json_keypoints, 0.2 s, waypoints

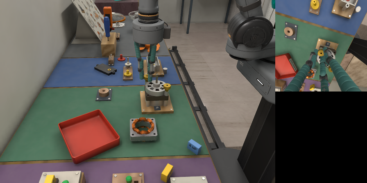R 508 -12 101, 0 0 -100, -53 -85 0, 23. Base. Camera 569 663 489, -3 -83 -56, -100 4 -1
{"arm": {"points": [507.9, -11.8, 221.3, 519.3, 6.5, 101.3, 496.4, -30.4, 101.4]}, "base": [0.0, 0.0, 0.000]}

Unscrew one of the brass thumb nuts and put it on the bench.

{"arm": {"points": [507.9, -11.8, 221.8, 522.7, 10.4, 101.8, 493.1, -34.3, 101.9]}}
